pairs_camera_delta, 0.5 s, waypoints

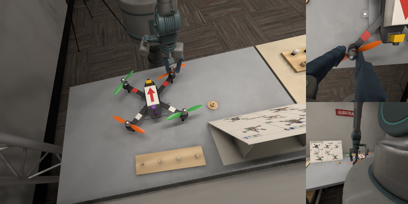R 81 -165 711, 12 44 89, -97 -13 20, 32. Base. Camera 684, -12 -45 -89

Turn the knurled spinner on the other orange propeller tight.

position x=+2 y=+1 z=-1 rotation rx=-0.9 ry=-2.2 rz=-3.8 grip=-32
